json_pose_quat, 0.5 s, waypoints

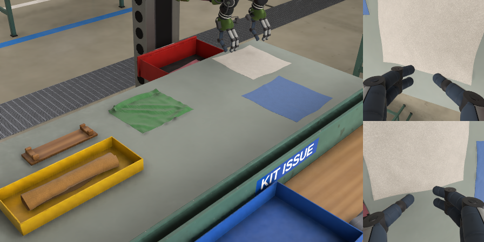R 441 -48 882, 35 -3 -94, 93 -8 35, 32, tips 0 -25 146, 12 24 146, -12 24 147. L 458 172 881, 35 -3 -94, -93 7 -35, 32, tips 0 25 145, 12 -24 146, -12 -24 146. Base. Camera 1651 -1557 1724, -59 59 -54, 70 72 2
{"right": {"position": [0.441, -0.048, 0.882], "rotation": [0.133, 0.723, 0.667, 0.121], "gripper": 0.032, "thumb": [0.000, -0.025, 0.146], "index": [0.012, 0.024, 0.146], "middle": [-0.012, 0.024, 0.147]}, "left": {"position": [0.458, 0.172, 0.881], "rotation": [0.122, -0.667, 0.723, -0.132], "gripper": 0.032, "thumb": [0.000, 0.025, 0.145], "index": [0.012, -0.024, 0.146], "middle": [-0.012, -0.024, 0.146]}, "base": [0.000, 0.000, 0.000]}

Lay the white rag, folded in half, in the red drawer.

{"right": {"position": [0.488, -0.054, 0.828], "rotation": [0.025, 0.734, 0.678, 0.023], "gripper": 0.031}, "left": {"position": [0.506, 0.172, 0.829], "rotation": [0.024, -0.678, 0.734, -0.025], "index": [0.012, -0.023, 0.146]}}
